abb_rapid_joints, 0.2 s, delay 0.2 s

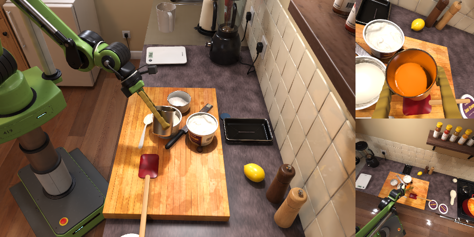R joints -30 14 137 -12 50 149, 679 314 190, 62 18 -76, 73 -48 48, 77. Torso joints 324. Camera 1165 -86 841, -51 49 -71, 69 72 0
MoveAbsJ [-29.6,14.3,136.6,-11.6,49.9,149.4], vmax, fine, tool0;
g_MoveTo 76.6;
Set_torso [324.4];

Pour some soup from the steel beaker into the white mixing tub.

MoveAbsJ [-36.8,14.2,139.1,-28.6,53.5,154.6], vmax, fine, tool0;
g_MoveTo 68.0;
